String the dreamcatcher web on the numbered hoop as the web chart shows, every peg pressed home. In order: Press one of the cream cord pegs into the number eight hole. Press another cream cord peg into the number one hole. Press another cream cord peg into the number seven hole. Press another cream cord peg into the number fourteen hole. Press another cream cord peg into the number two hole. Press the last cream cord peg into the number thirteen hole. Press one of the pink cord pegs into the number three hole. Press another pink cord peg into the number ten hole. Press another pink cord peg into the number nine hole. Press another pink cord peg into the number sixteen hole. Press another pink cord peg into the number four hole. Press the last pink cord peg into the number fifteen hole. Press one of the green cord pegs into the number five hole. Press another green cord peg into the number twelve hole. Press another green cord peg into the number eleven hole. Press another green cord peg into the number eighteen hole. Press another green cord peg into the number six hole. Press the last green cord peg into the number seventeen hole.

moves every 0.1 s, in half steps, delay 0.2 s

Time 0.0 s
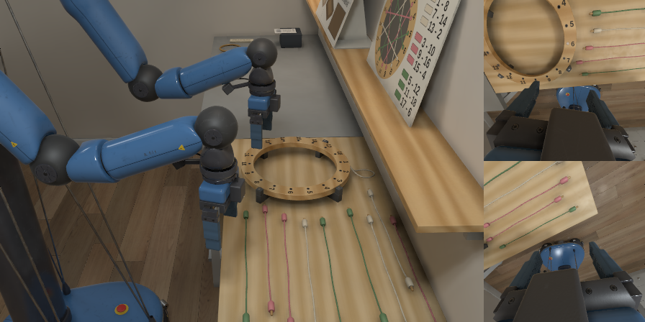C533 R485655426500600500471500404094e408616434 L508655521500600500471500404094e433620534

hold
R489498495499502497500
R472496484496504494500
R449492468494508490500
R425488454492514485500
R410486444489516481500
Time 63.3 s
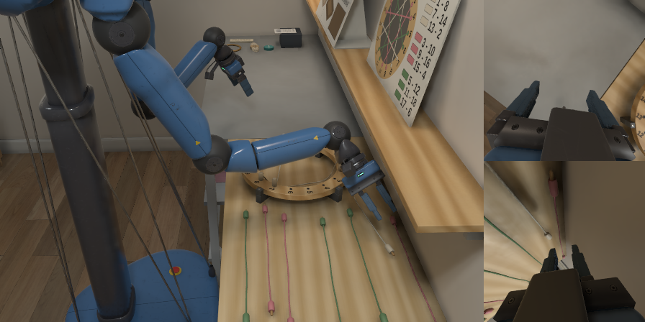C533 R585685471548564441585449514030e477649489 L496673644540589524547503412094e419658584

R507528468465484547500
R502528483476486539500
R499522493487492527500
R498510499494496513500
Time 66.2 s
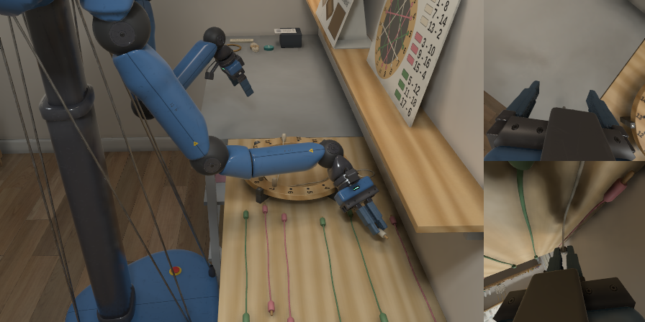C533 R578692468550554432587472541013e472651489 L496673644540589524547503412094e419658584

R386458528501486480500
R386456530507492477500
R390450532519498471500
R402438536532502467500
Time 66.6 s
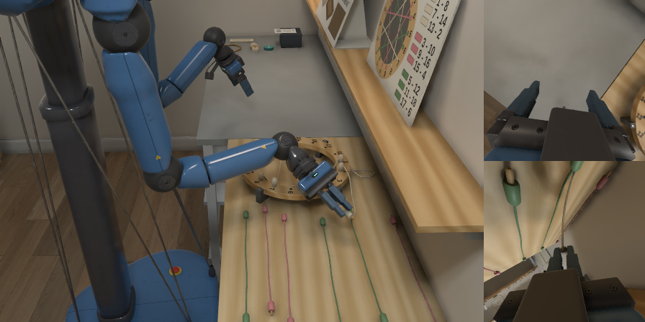C533 R560683474563547439577458547013e443658483 L496673644540589524547503412094e419658584

R418422539543506463500
R437410542550508462500
R460406545555510462500
R472408551558508464500
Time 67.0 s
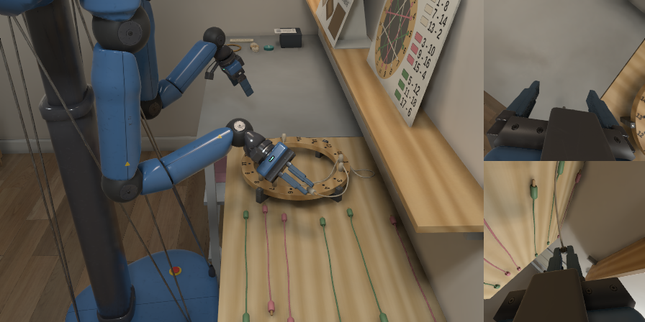C533 R535668483575541449562430535013e423657473 L496673644540589524547503412094e419658584

R476416562559502467500
R472430578561496472500
R467448598561488481500
R464468616559482494500
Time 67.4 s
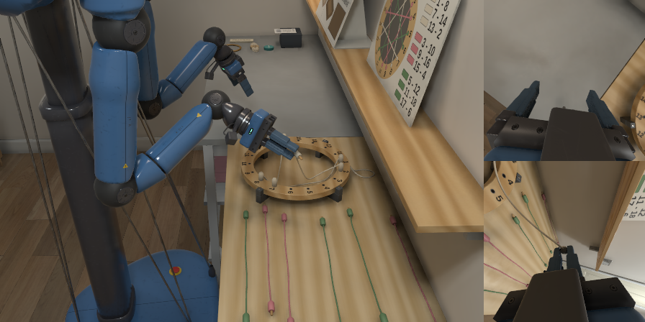C533 R528651493583539460543410503013e422656468 L496673644540589524547503412094e419658584

R467486629554480509500
R475510631542484528500
R482538630525490544500
R489560624513496555500
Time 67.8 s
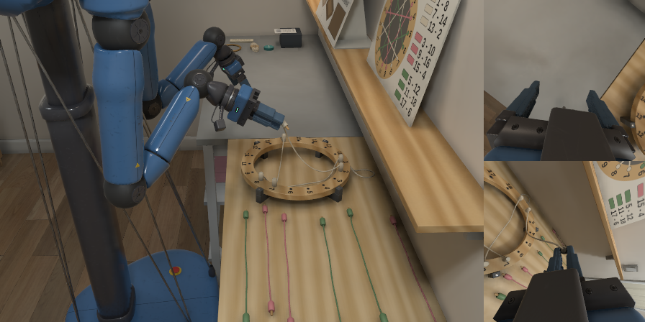C533 R520641518589544489537415463013e429657469 L496673644540588525547503412094e419658584

R495572618508502560500
R496578612508504560500
R496580607511504559500
R496578601523500547500
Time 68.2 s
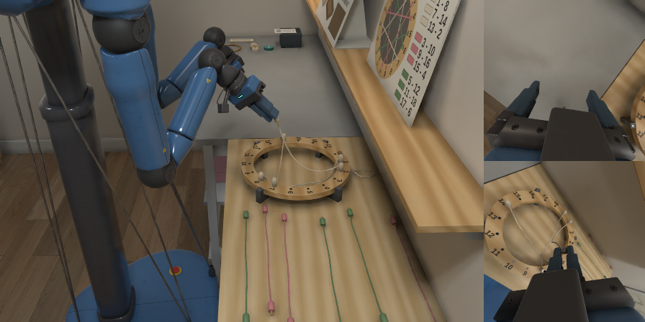C533 R518653545567574499565440454013e444657492 L496673644540589525548503412094e419658584

R498576597543494530500
R498578589556494517500
R496580576563498509500
R494570553554502504500
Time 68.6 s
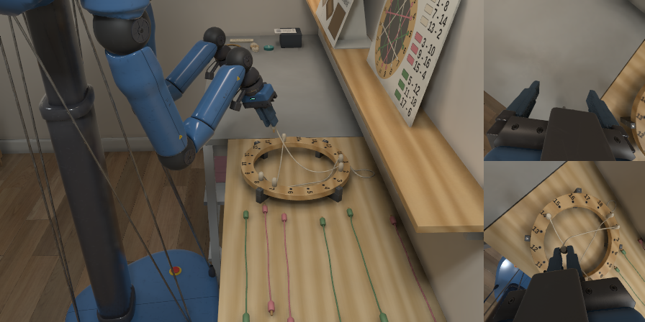C533 R518670567539591515581474447013e453654502 L496673645540589524547503412094e419658584

R495548529535504502500
R496530512518502500500
R498516504
R499508502502500501500
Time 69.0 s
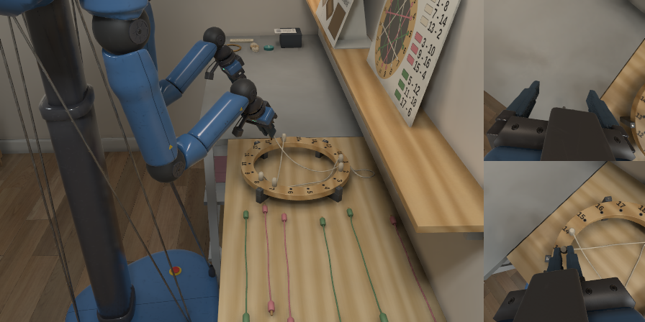C533 R517684579536581546581498441013e447657493 L496673644540589524547503412094e419658584

hold
hold
hold
hold
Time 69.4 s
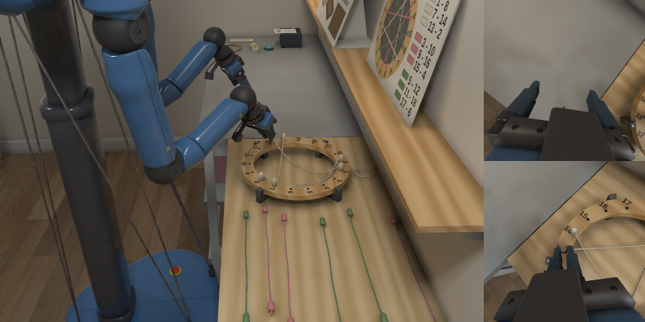C533 R517687580536580549581500441013e446657492 L496673644540589524547503412094e419658584

hold
hold
hold
hold
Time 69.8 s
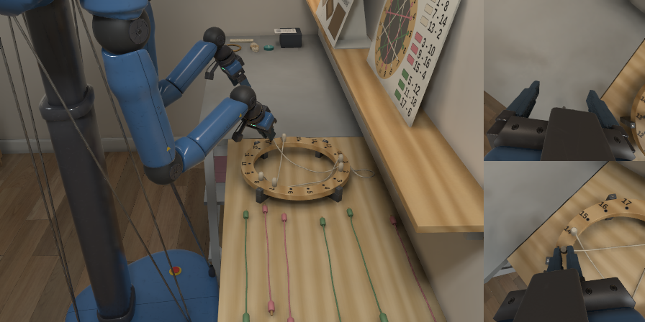C533 R517687580536580549581500441013e446657492 L496673644540589524547503412094e419658584

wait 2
R498506499
R496512498
R496514498
R499514497
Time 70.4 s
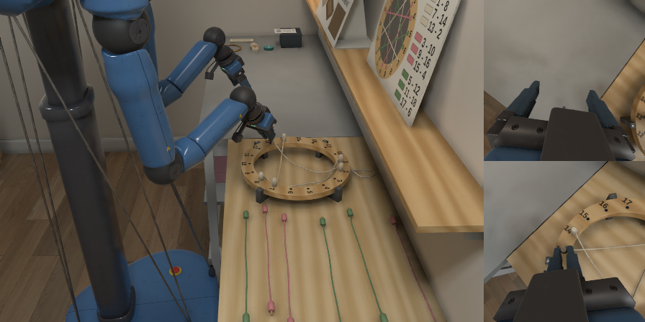C533 R517688580536580549581500441013e446657492 L496673644540589524547503412094e419658584

R499516497
R499518497
R499520497
R499522497
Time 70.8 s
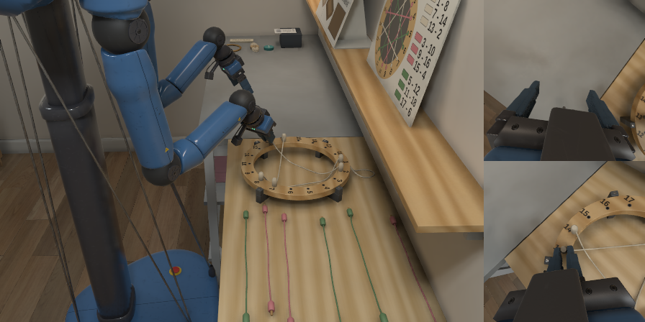C533 R517689580536579549581500441013e445657491 L496673644540588524547503412094e419658584

R498518499
hold
R499510497
R499504497
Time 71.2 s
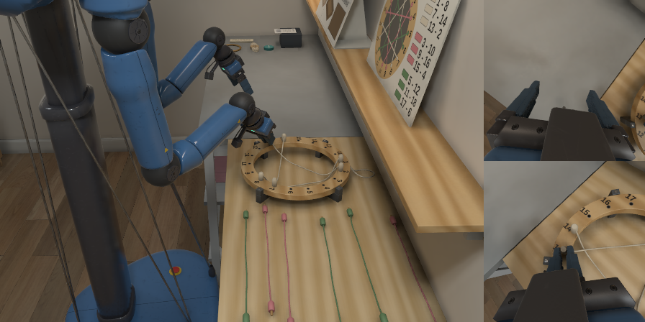C533 R517691580537579550581500441013e445657490 L496673644540588524547503412094e419658584

R498502499
hold
hold
hold
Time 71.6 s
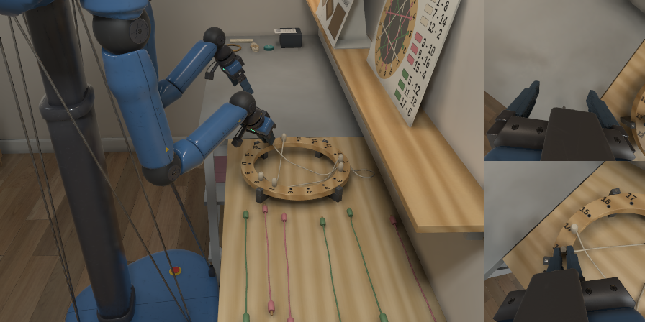C533 R517691580536579549581500441013e445657491 L496673645540589524547503412094e419658584

hold
R498502499499500502510
hold
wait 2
R499496497500500500509
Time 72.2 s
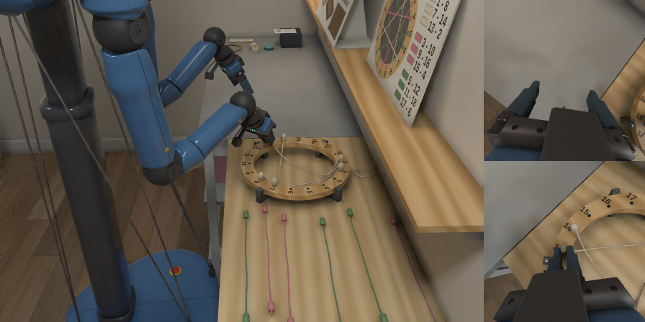C533 R517691580536580549581500441014e445657491 L496673644540589524547503412094e419658584

R495482488
R494466472
R514460445
R542462420
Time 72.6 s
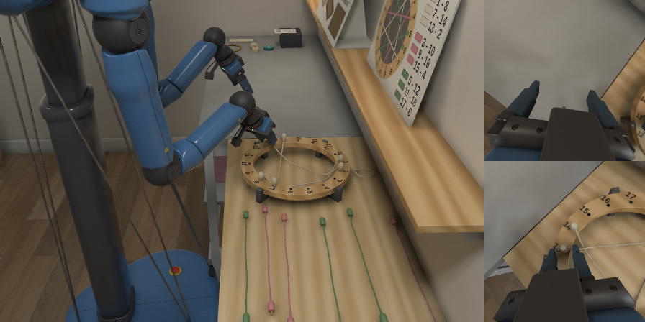C533 R516690579536580549581500441032e444658490 L496673644540589524547503412094e419658584

R568478409
R586492409
R591500411
R593502412
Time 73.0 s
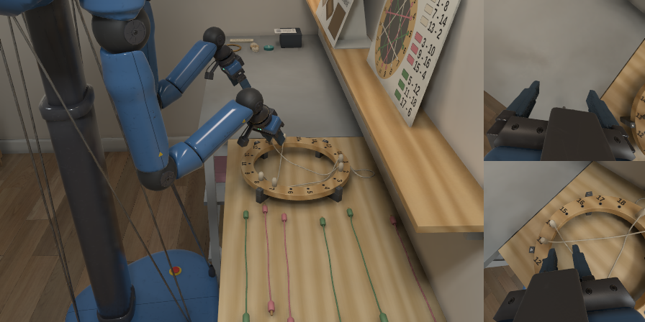C533 R524682563536580549581500441032e443658486 L496673644540588524547503412094e419658584

R591502411
R589500412500504500500
R572500427507516513500
R555500447517530524500
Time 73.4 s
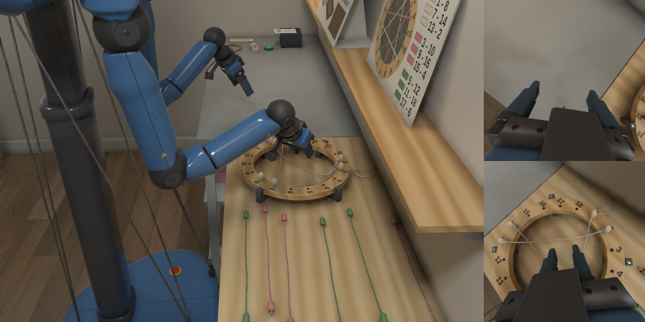C533 R544682543535580549581500441032e451657486 L496673644540589524547503412094e419658584

R542500461522540531500
R535500466524546537500
R531500469525548539500
R531500469527548540500
